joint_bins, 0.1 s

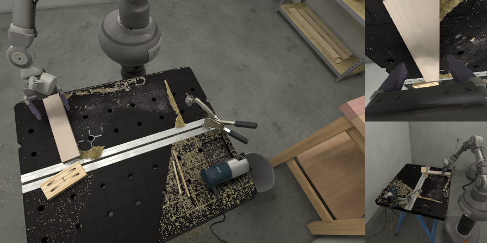R joints 112 50 15 96 32 27 -96, 17 -573 51, 38 -27 -88, 58 82 0, 94. Torso joints 106. Camera 554 -780 823, -8 48 -87, 89 43 16

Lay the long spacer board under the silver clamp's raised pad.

127 131 129 127 129 125 128 255 128
